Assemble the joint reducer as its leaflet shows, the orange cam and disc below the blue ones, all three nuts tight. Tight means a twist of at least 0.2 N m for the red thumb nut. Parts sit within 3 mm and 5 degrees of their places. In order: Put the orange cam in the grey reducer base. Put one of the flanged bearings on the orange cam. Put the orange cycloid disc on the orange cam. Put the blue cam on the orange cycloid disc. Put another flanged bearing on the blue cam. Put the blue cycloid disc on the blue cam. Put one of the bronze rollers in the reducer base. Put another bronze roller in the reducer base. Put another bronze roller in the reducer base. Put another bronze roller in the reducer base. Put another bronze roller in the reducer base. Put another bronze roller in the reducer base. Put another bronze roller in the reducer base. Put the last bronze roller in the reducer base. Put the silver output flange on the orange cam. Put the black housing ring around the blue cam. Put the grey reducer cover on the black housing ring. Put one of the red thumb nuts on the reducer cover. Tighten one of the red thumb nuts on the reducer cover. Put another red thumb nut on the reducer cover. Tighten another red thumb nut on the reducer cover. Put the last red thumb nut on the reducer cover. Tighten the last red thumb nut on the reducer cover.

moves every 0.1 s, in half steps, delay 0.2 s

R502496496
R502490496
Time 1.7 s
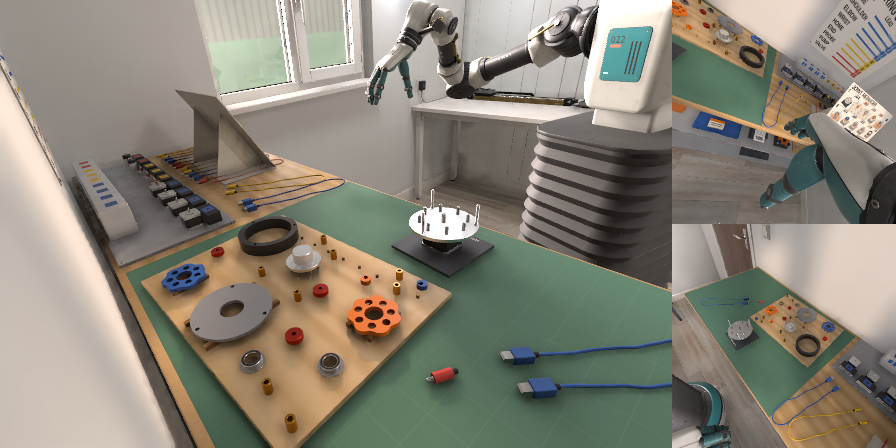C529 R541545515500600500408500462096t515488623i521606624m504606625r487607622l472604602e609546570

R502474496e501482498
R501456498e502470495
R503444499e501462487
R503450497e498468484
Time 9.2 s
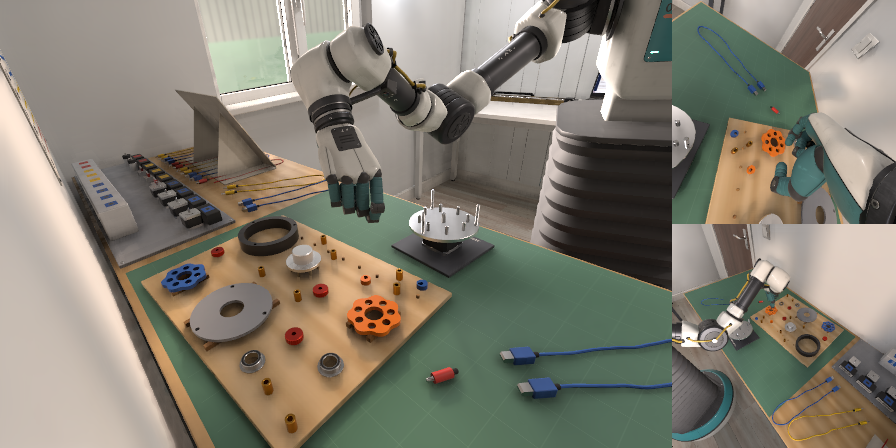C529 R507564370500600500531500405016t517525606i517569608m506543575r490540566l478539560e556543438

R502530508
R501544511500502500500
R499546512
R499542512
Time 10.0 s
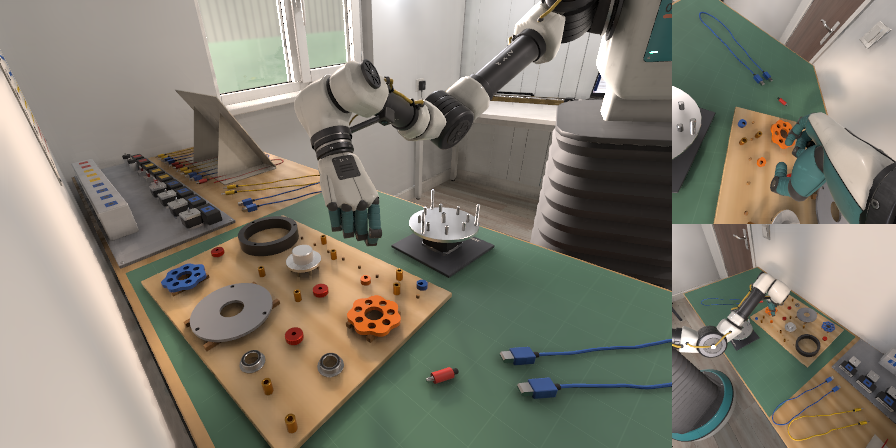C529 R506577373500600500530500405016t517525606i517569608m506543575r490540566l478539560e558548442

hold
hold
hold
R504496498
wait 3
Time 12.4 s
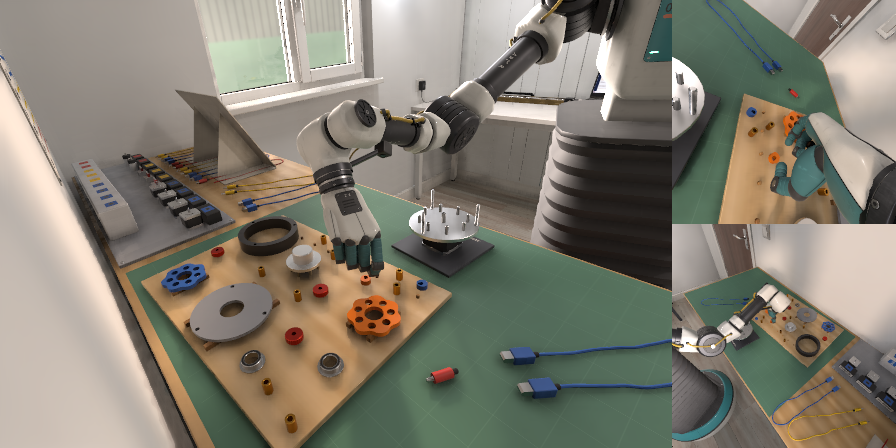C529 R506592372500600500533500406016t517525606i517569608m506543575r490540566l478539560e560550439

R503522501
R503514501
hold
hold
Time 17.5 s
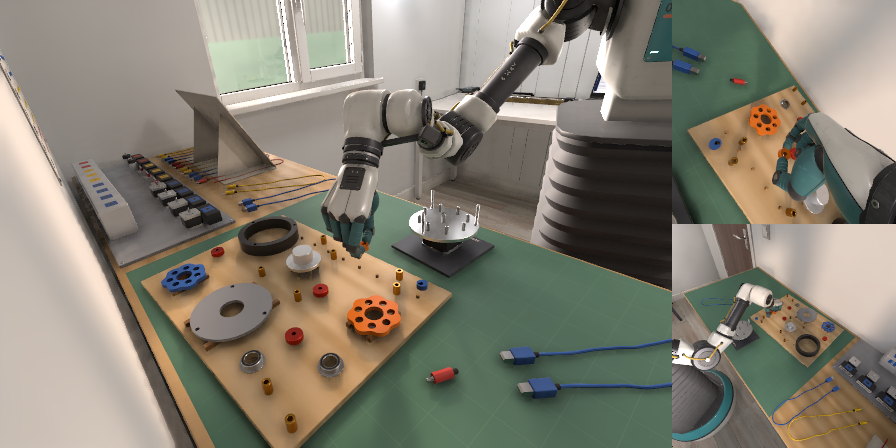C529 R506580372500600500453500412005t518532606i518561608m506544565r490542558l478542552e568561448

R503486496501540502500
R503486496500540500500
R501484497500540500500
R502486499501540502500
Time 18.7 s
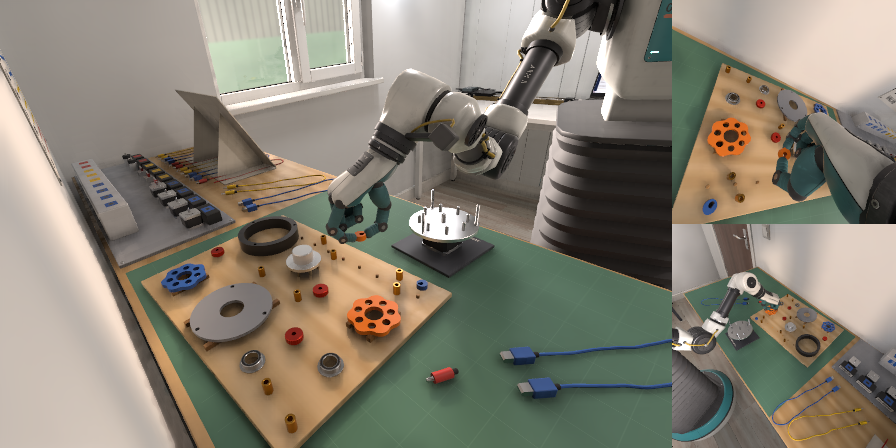C529 R505574370500600500403500477005t518532606i518561608m506544565r490542558l478542552e579562427

R501488497501538502500
R502486495501540502500
R502486495500540500500
R502486495500540500500
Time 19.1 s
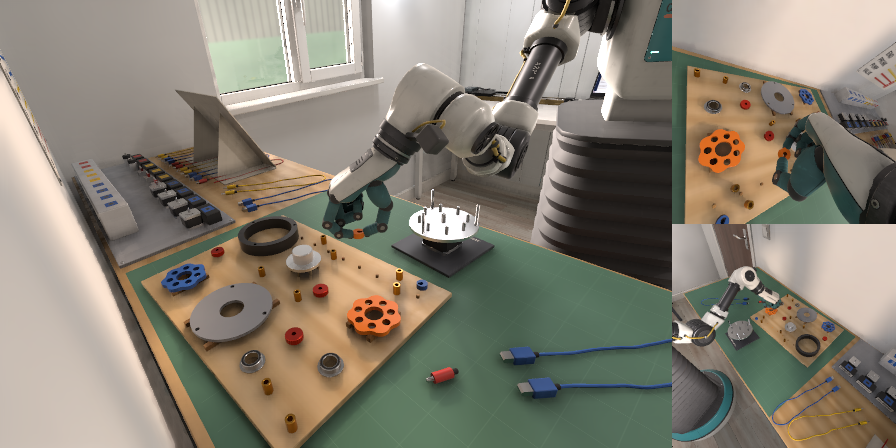C529 R505572369500600500400500504005t518532606i518561608m506544565r490542558l478542552e580558419

R500488496500538500500
R500490496502530499500
hold
R503496501501504502500
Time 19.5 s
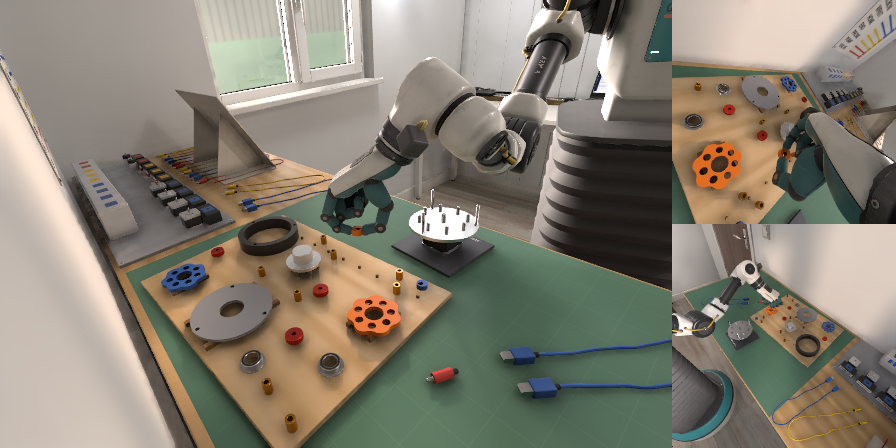C529 R504571368500600499405501531005t518532606i518561608m506544565r490542558l478542552e580553412

R504496503
hold
hold
B497505497
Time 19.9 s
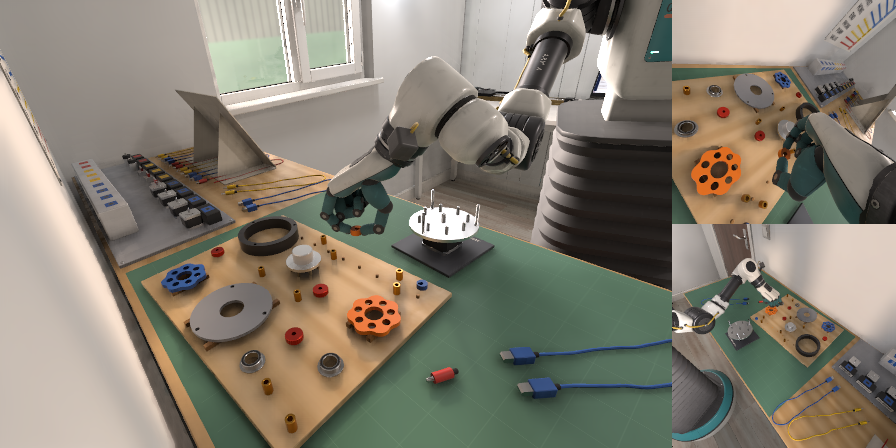C529 R504570368500600500406500535005t518532606i518561608m506544565r490542558l478542552e580552412

B491513492
B485523486
B480532481
B476538477
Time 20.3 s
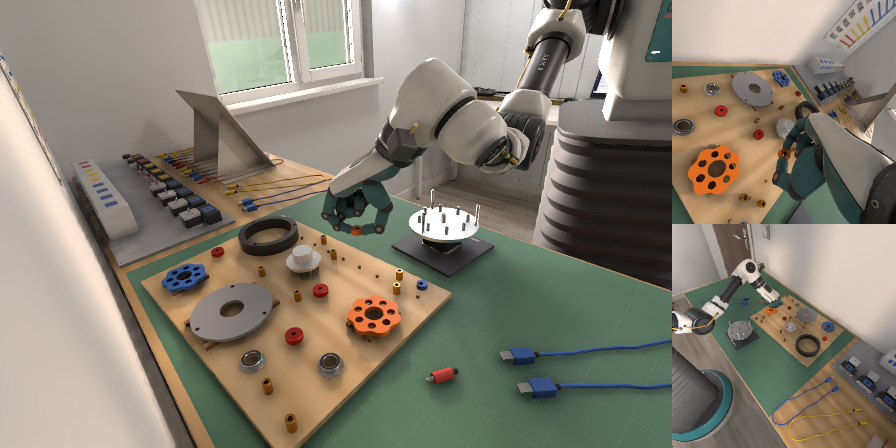C529 R506571370500600500407500537005t518532606i518561608m506544565r490542558l478542552e586553414

B473542474
B472545472
B471546472
B472544474
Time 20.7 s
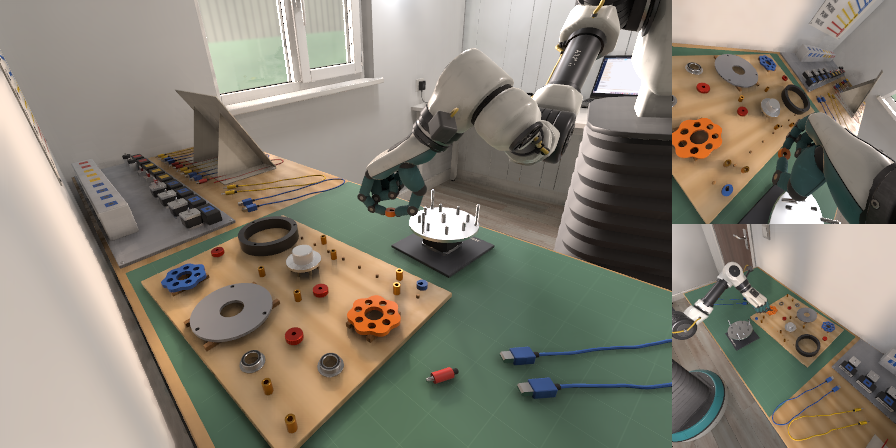C529 R523570383500600500410500543005t518532606i518561608m506544565r490542558l478542552e606552421

B475540476
B479534479
B483526484
B489517489
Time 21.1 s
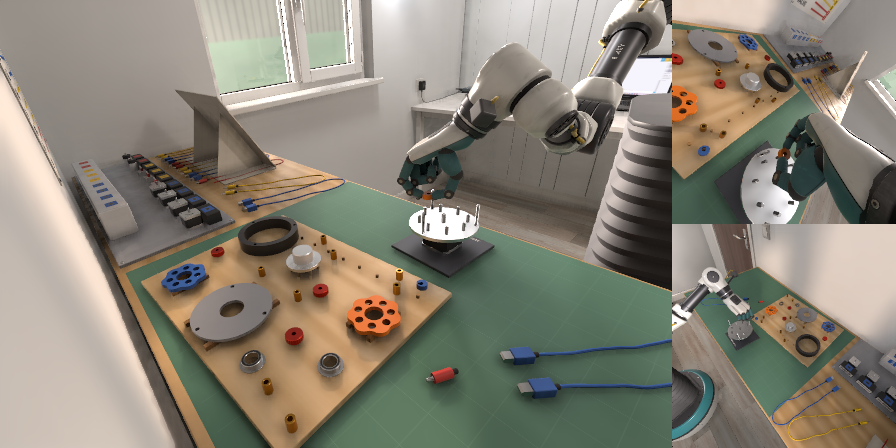C529 R541570395500600500413500550005t518532606i518561608m506544565r490542558l478542552e625552426

B495508494
hold
hold
hold
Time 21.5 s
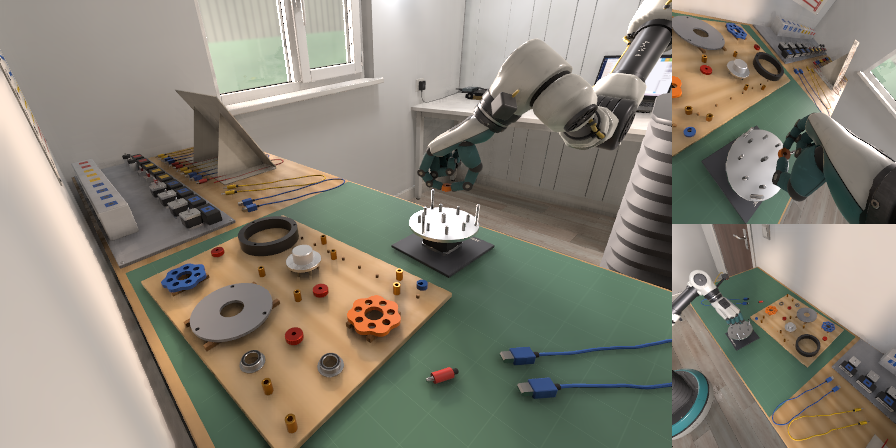C529 R547570399500600500415500553005t518532606i518561608m506544565r490542558l478542552e630552428

hold
hold
hold
hold
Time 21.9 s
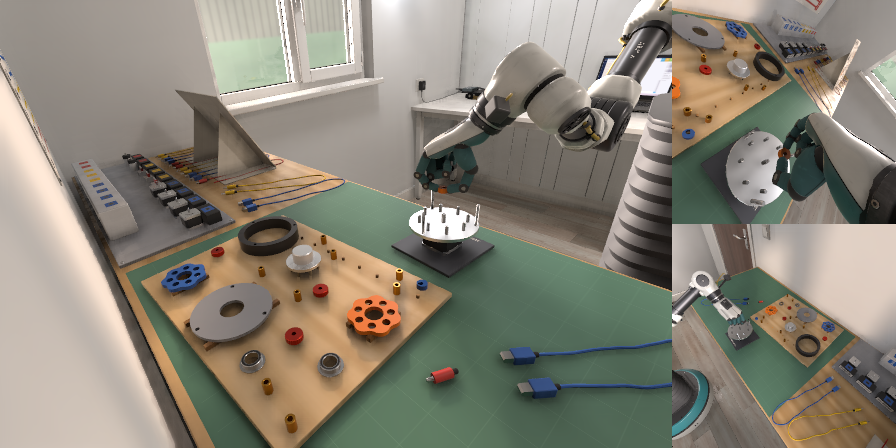C529 R546570399500600500415500553005t518532606i518561608m506544565r490542558l478542552e630552427

hold
hold
R503496500
hold
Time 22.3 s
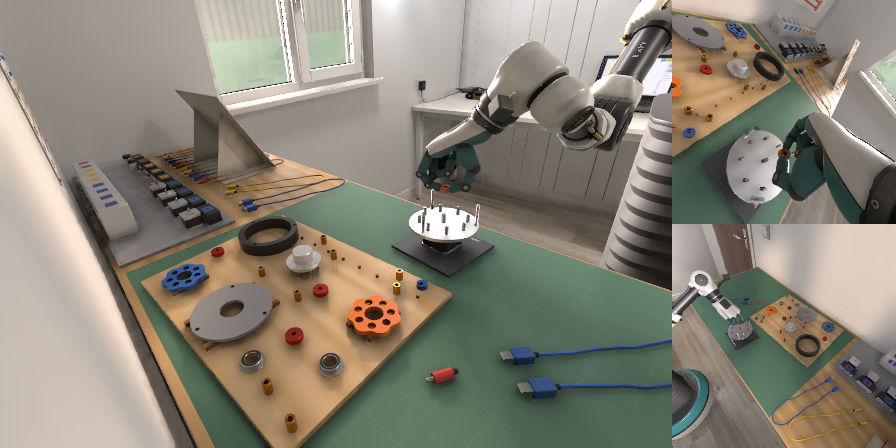C529 R546570399500600500415500553005t518532606i518561608m506544565r490542558l478542552e630552427

R503502497
R503512495
R503512495
hold
hold
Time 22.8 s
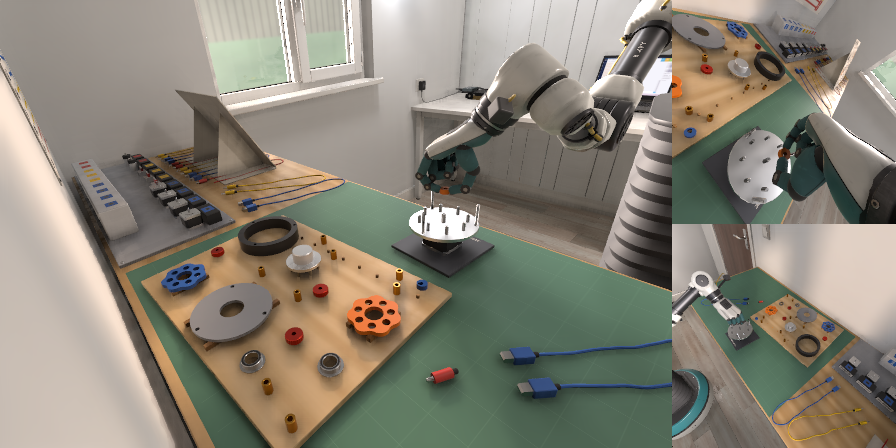C529 R547573398500600500415500553005t518532606i518561608m506544565r490542558l478542552e630553427

hold
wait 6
R501510502
R501522502t501502499i500496499r499501499
R501528502
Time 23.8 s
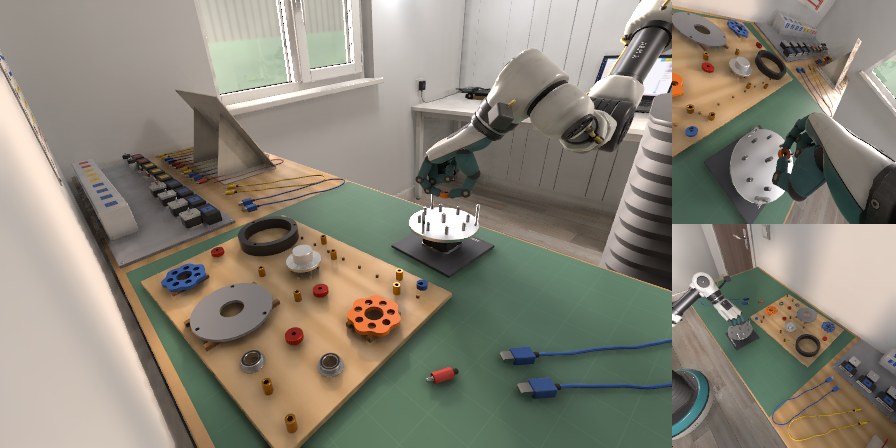C529 R546573398500600500415500553005t518532606i518561608m506544565r490542558l478542552e631553427

R501524502
R503518500
R503512500
hold
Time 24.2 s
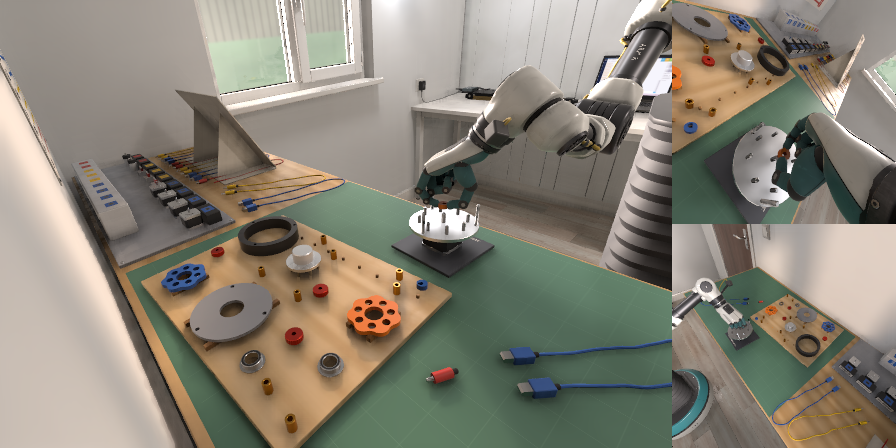C529 R546579398500600500415500553005t518532606i518561608m506544565r490542557l478542552e631555428

R503500500
hold
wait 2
Rt500504498i501494497
R503498500i501493497m500501499
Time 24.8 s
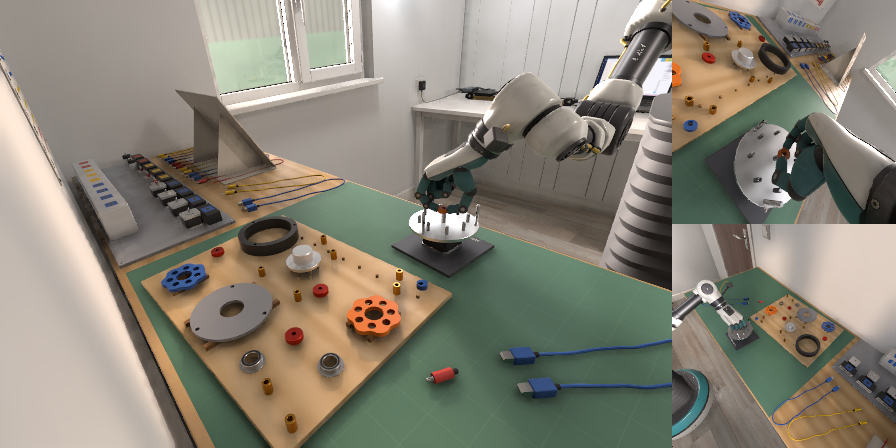C529 R546580398500600500415500553005t518532606i518561608m506544565r490542557l478542552e632555429

R503500500t500506498i501492497r500501499l500500499
R503502500t500506497m500501499
Rm500500499
R503500500
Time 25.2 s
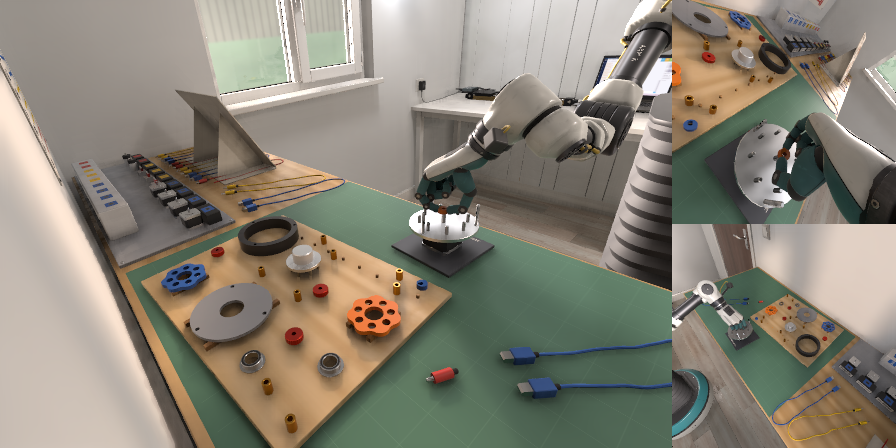C529 R546581398500600500415500553006t518532607i518560608m506545564r490543556l478542551e632555429

R503502500
R503504500
R503496500
hold
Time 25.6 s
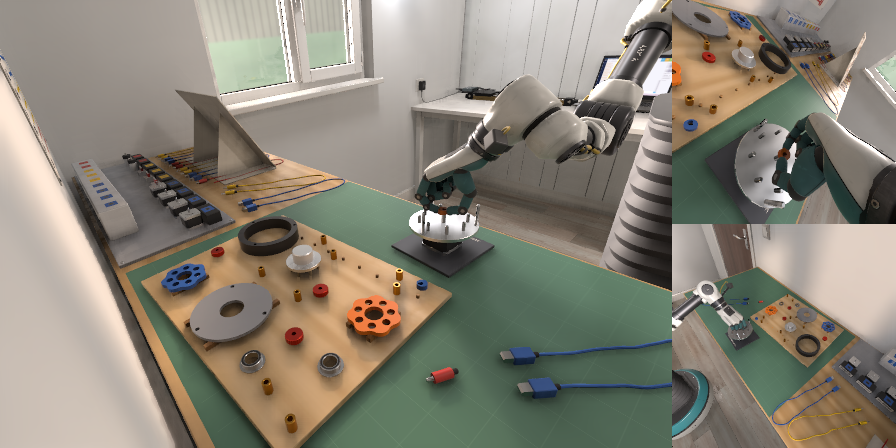C529 R546581398499600500415500553006t518532606i518560608m506545563r490543556l478542551e632555429

hold
hold
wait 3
R503494500
hold
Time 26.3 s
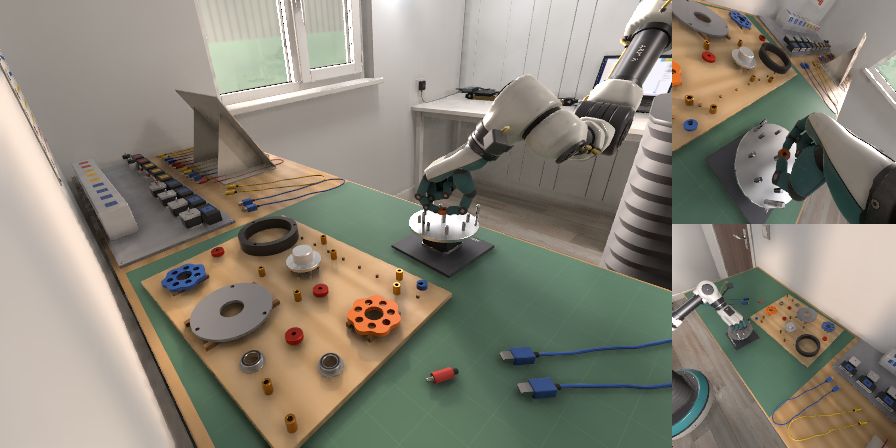C529 R546581398500600500415500553006t518532606i518560609m506545563r490543556l478542551e632555429

hold
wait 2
R504498502
hold
R503500500
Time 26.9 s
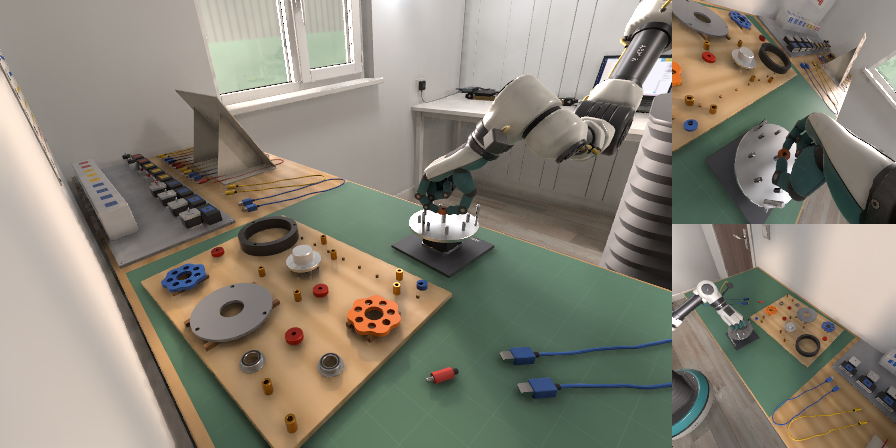C529 R546581398500600500415500553006t518532606i518560609m506545563r490543556l478542551e632555429

R503502500
R503504500
R503506500
R503506500
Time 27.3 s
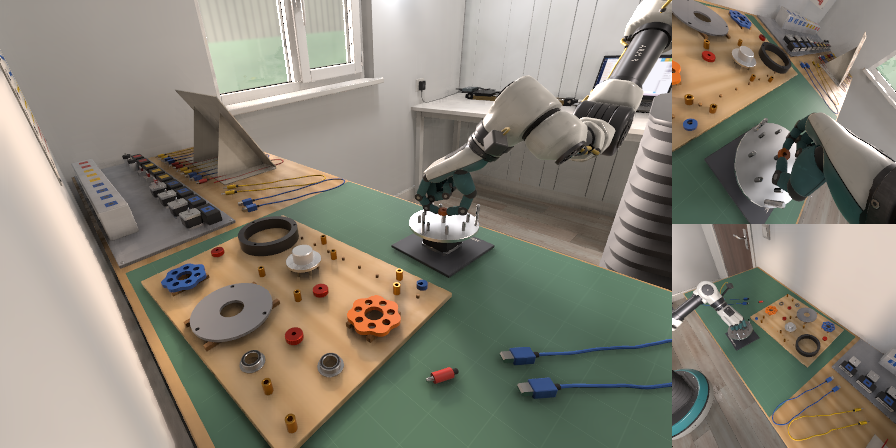C529 R546582398500600500415500553006t518532606i518560609m506545563r490543556l478542551e632555429

R503508500
R503508500
R503506500
R503506500
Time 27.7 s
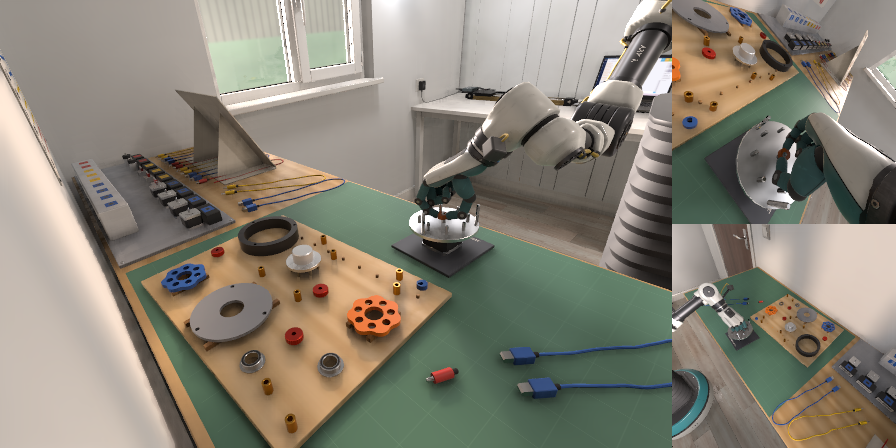C529 R546585398500600500415500553006t518532606i518560609m506545563r490543556l478542551e632556429

R503504500
hold
hold
Rt500504498i501494497
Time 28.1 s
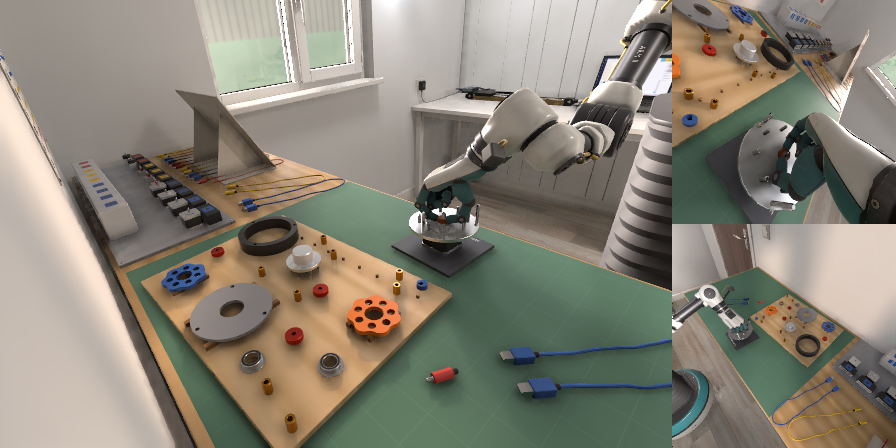C529 R546586398500600500415500553006t518532606i518560608m506545563r490543556l478542551e633556429

Rt500501499i500498499
Rt500499500i500501500
Rt500496500i500504500
Rt500494501i499507500m500500501
Rt497486500i498515499m500499505r500500503l500500503
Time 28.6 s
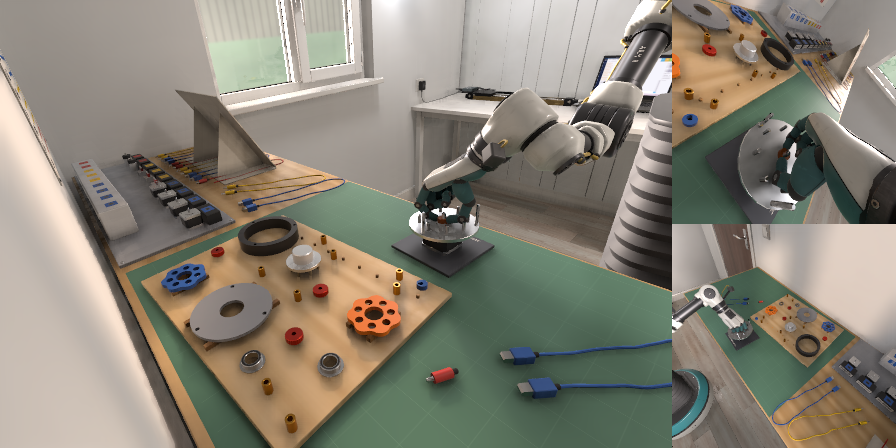C529 R546586398500600500415500553008t518531607i518562608m506545563r490543556l478542551e633556429

Rt499490500i498515499m500498507r500498506l501498505
Rt499494499i498513498m500498508r500499504l501497504
Ri499504499m500500506r500498506l501498504
Rt500501500i500497501r500498504l500500503
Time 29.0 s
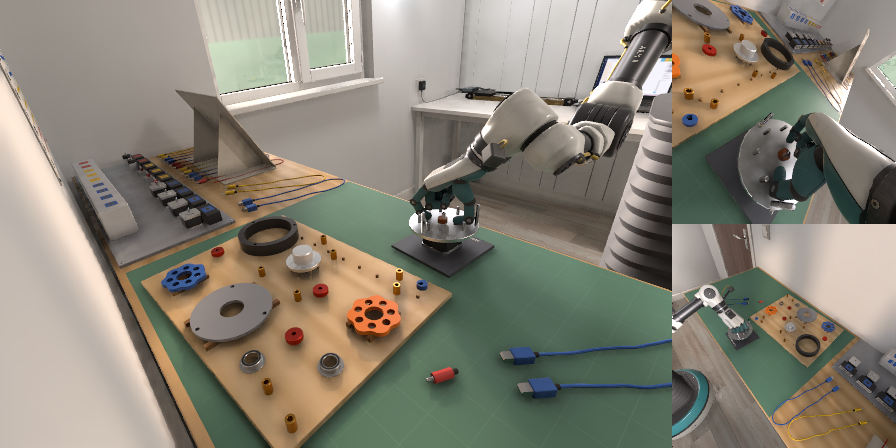C529 R546586398500600500415500553026t517519607i516578607m506543570r490542561l478540555e633556429

Rm500501502
Rm500501502r500500502l501500502
Ri500498500l501500501
Rm500500502
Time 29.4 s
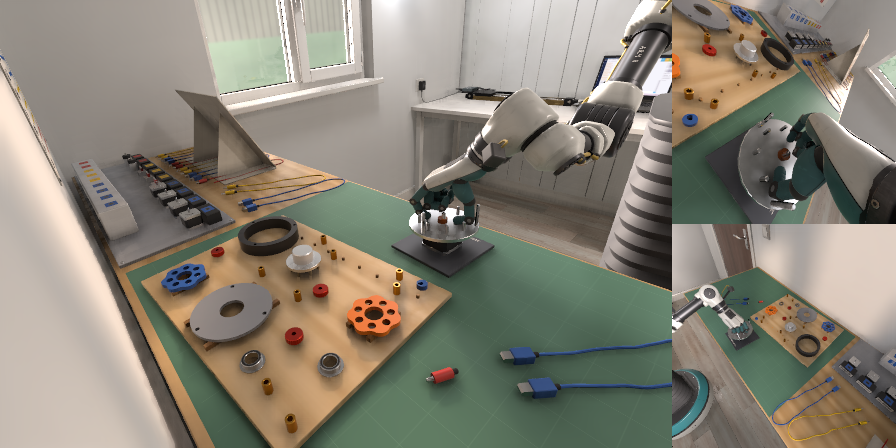C529 R546586398500600500415500553024t516520607i516574608m506544574r490540566l479539559e633556429

Rl500500501
hold
R503492500
R503476500
R503456500500498500500
R502440499500490500500m500500499
R498436501500482500500
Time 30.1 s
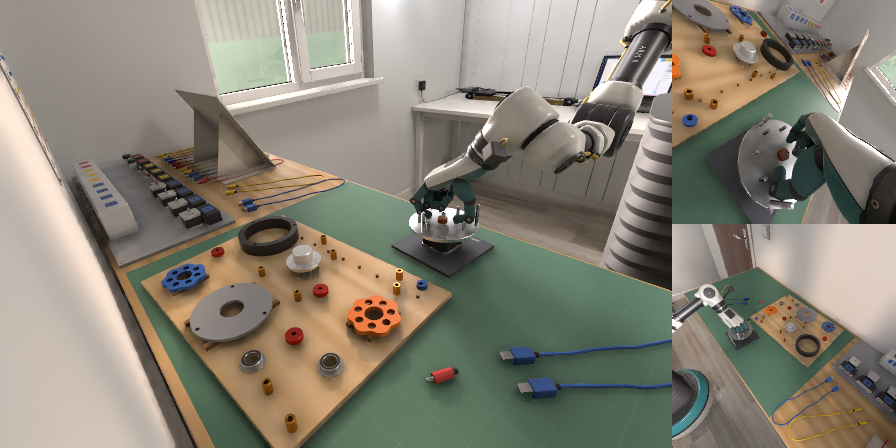C529 R546582398500600500415500552024t516520607i516574608m506544575r490540566l478539560e632555429

R481442503500474500500
R464454507500470500500
R450470508500466500500
R444484508500464500500
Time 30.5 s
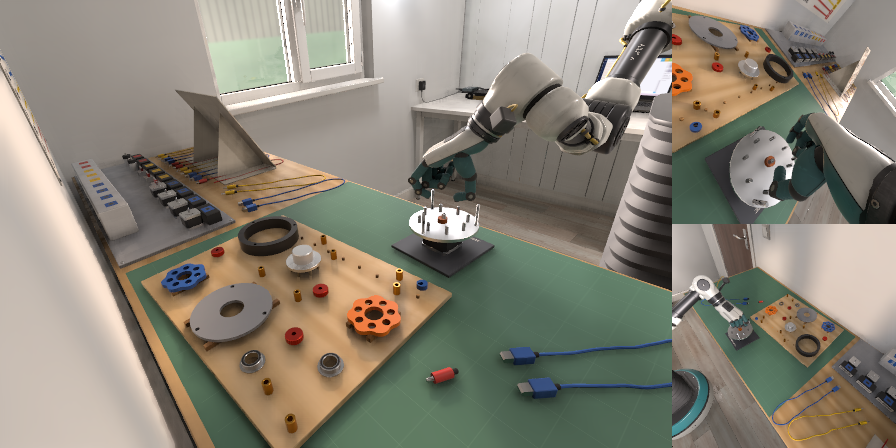C529 R543572398500600500408500540024t516520607i516574608m506544574r490540566l478539560e628552430

R442492509498464501500
R444496508498466501500
R450500508498470501500
R458502506498476501500
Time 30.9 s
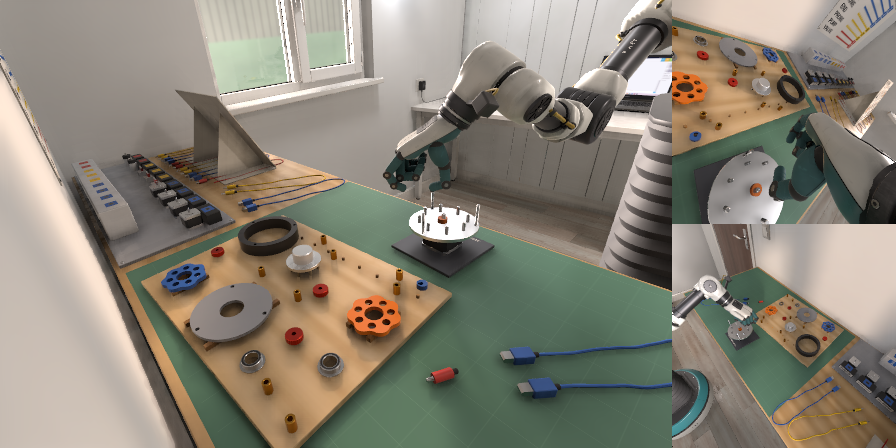C529 R531569400500600500401500516024t516520607i516574608m506544574r490540566l478539560e621547434

R477500504498486501500
hold
hold
hold
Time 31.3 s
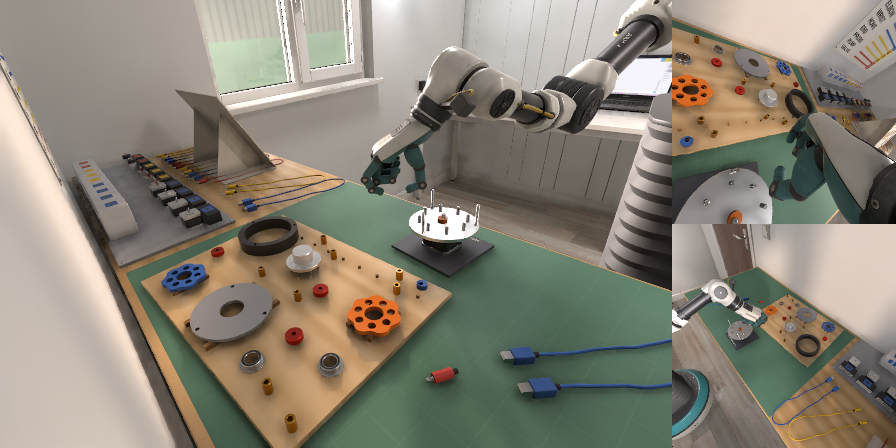C529 R523570401500600500400500501024t516520607i516574608m506544574r490540566l478539560e618543435

hold
B501499501
B505494507
B512484517
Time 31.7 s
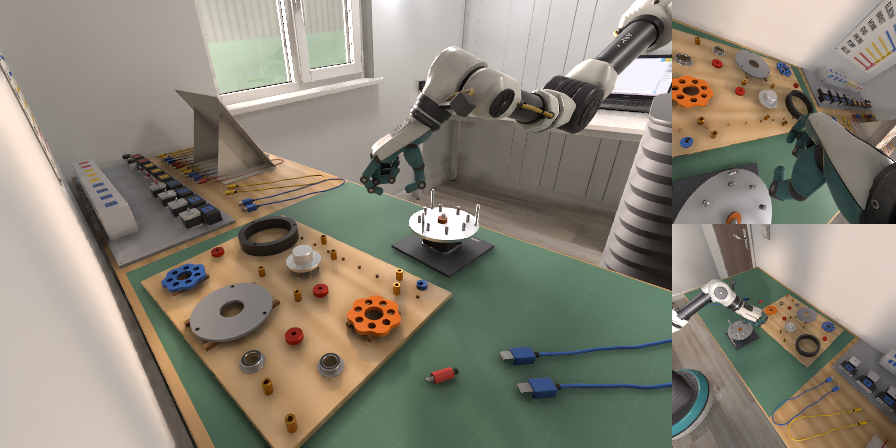C529 R524570401500600500400500501024t516520607i516574608m506544574r490540566l478539560e618544435

B519473528
B527465537
B533458544
B536453549
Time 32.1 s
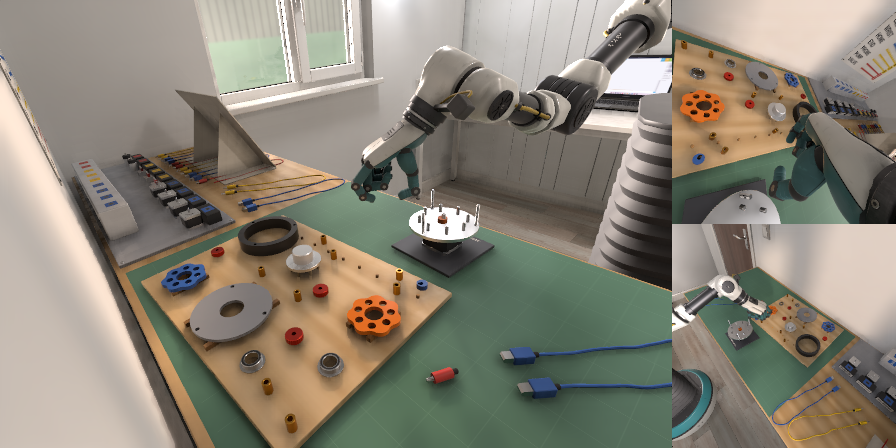C529 R515570386500600499400500494024t516520607i516574608m506544574r490540566l478539560e605543428

B538451553
B537453551
B535456548
B532460543
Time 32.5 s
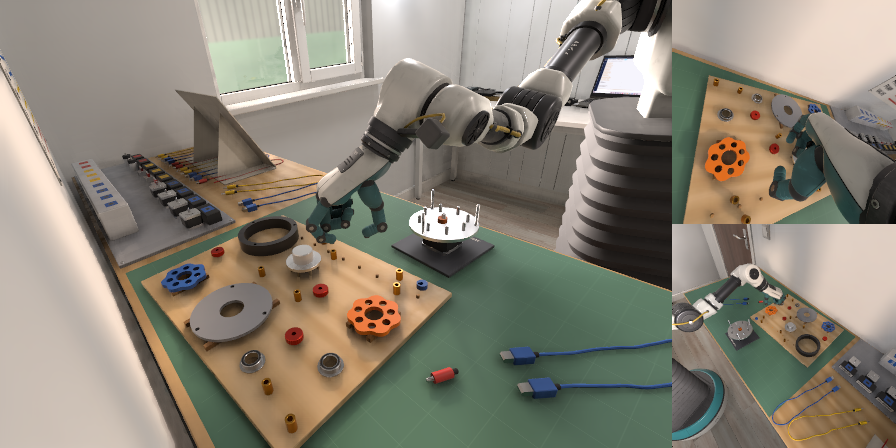C529 R498571356500600500402500478024t516520607i516574608m506544574r490540566l478539560e582543411

B526468535
B518476525
B510487514
hold
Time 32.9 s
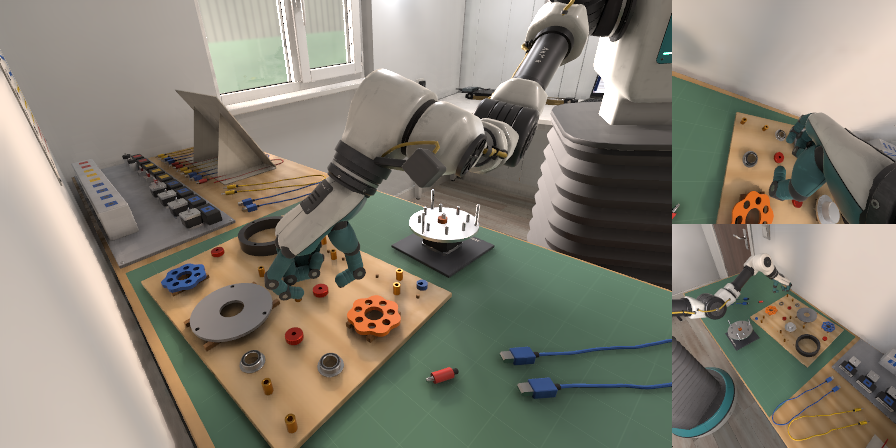C529 R490571332500600500405500468024t516520607i516574608m506544574r490540566l478539560e568544397

hold
hold
hold
hold
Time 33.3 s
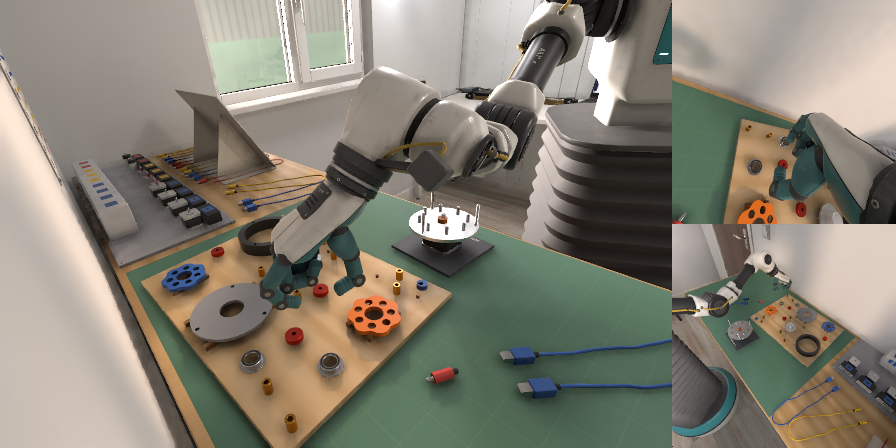C529 R491569331500600500406499467024t516520607i516574608m506544574r490540566l478539560e567544396

hold
hold
hold
hold
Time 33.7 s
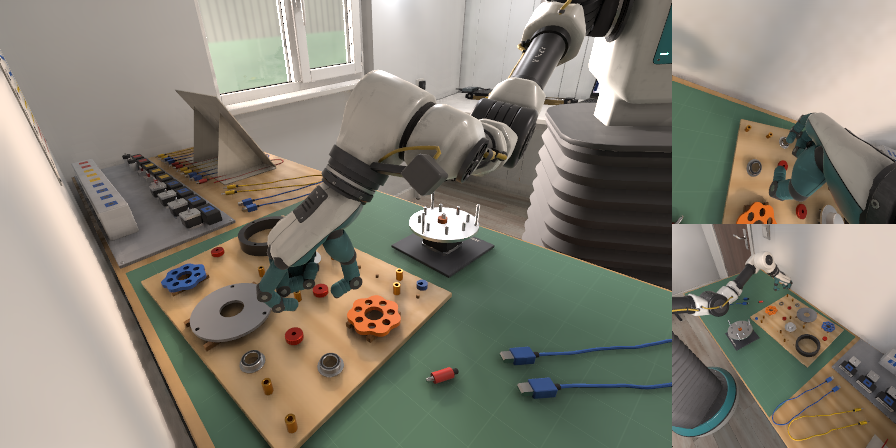C529 R490570330500600500406500467024t516520607i516574608m506544574r490540566l478539560e567543395

hold
hold
R503512501
R504528501
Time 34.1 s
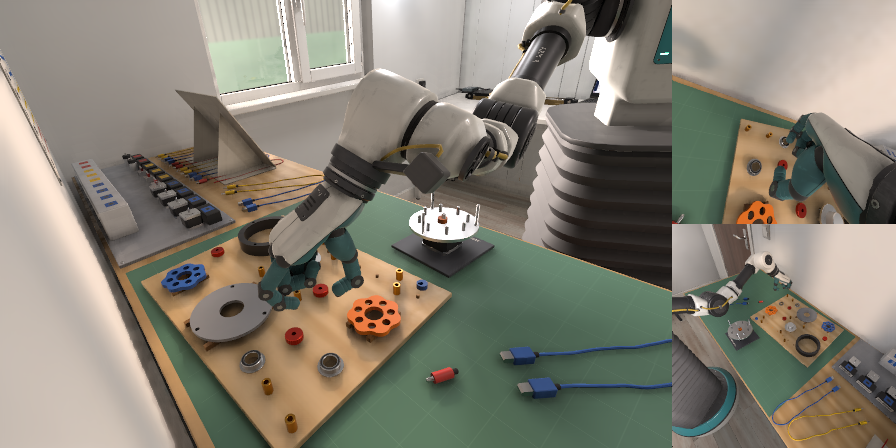C529 R490570331500600500406500467024t516520607i516574608m506544574r490540566l478539560e567544396

R506542500
R508544497
R506540500
R506530500
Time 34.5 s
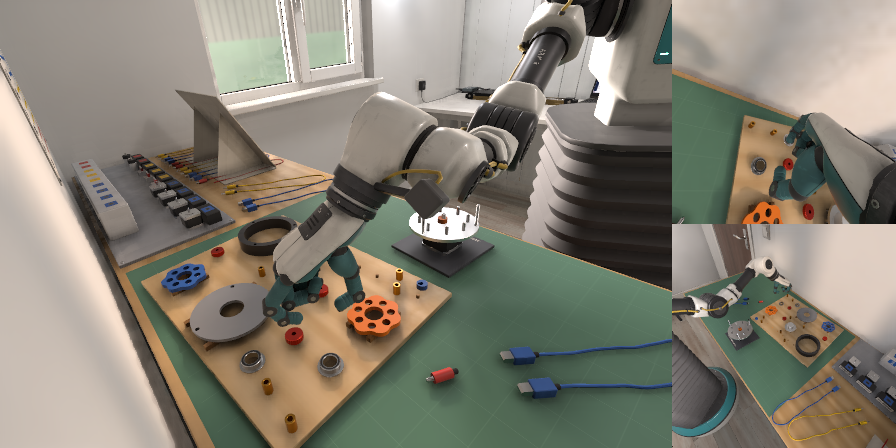C529 R491578330500600500406500467024t516520607i516574608m506544574r490540566l478539560e568546396

R504514501
hold
hold
hold
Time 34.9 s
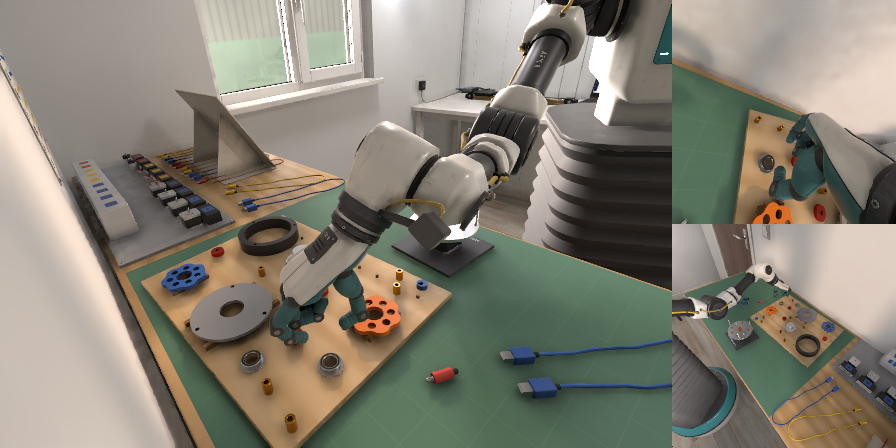C529 R491583330500600500406500467024t516520607i516574608m506544574r490540566l478539560e569547397

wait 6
R503516503500498500500
R504538505
R505548507
R504542505
R504536505
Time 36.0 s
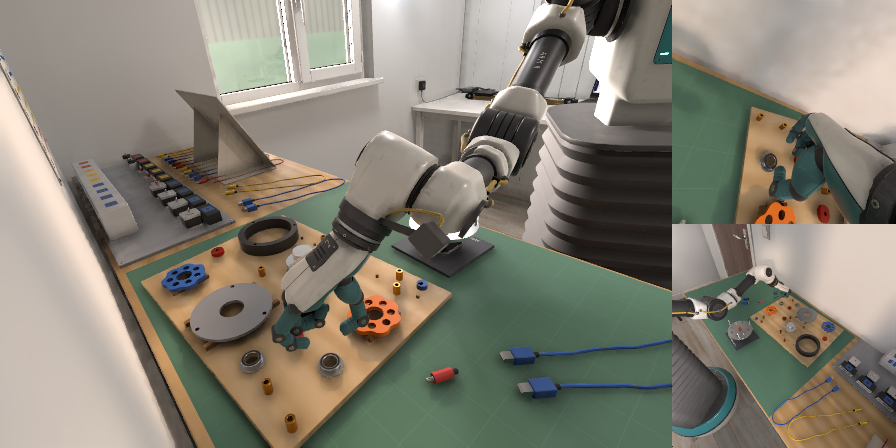C529 R491590331500600500406500466024t516520607i516574608m506544574r490540566l478539560e570549398

R504530505
R503522503
R503516501
hold
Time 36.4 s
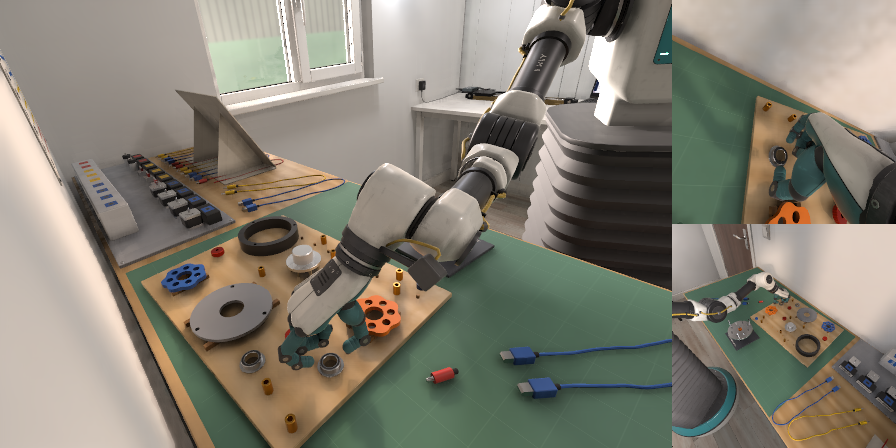C529 R491597331500600500406500466024t516520607i516574608m506544574r490540566l478539560e570550398

hold
hold
Rt501505500i501495500
hold
Ri501495500
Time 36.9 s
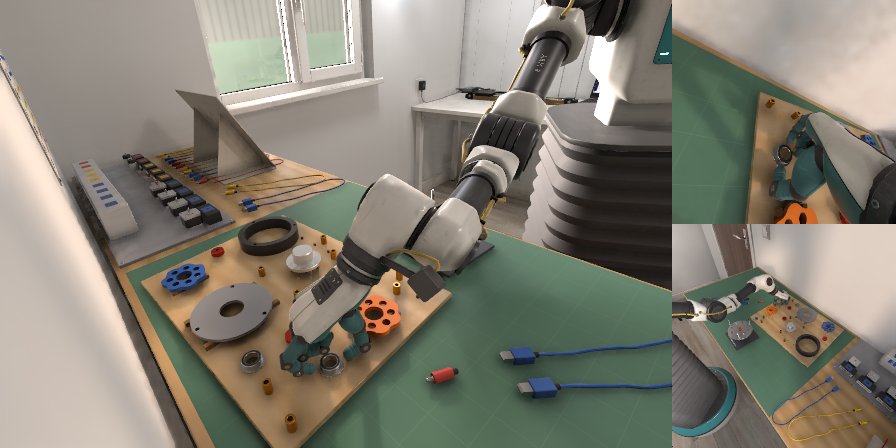C529 R491598331500600500406500466024t516520607i516574608m506544574r490540566l478539560e570550398

R503496501t500502500i500495500
Rt500502500i500495500
Ri500501500
Rt500499499i501498499m500500499l501500499
